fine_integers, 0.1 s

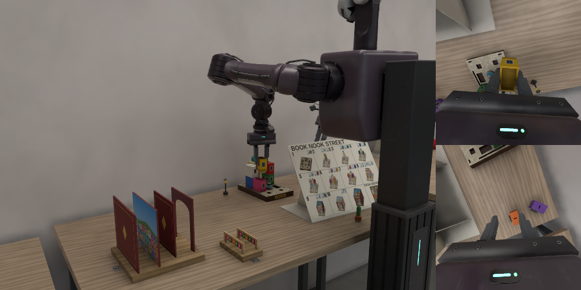R 491 -296 211, 10 29 -95, 94 -34 0, 42. L 447 102 180, 0 0 -100, 34 94 0, 31. Base. Camera -689 1031 532, 83 -52 -19, -54 -84 -2
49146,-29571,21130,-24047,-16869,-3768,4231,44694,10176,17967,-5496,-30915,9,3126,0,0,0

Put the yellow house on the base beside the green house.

49138,-29589,21150,-24040,-16868,-3770,4231,46617,4756,18603,-3053,-31240,-5,36,-8,17,-3
